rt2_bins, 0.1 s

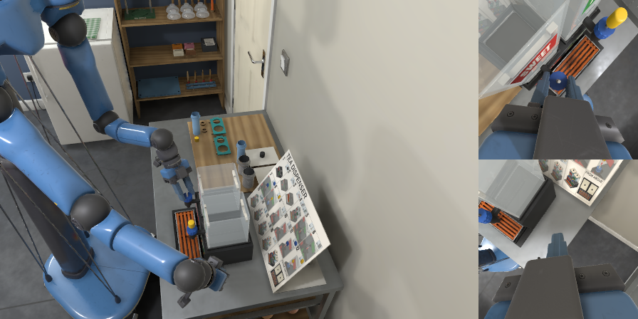R 684 -332 200, 24 52 -82, 91 -42 0, 0. L 504 -29 170, 39 -31 -87, -61 -80 0, 33. Base. Camera 785 -861 1194, -8 71 -70, 99 14 3

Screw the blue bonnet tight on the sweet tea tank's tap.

0 128 128 128 128 128 128 255 128 128 128 127 128 138 135 128 128 128
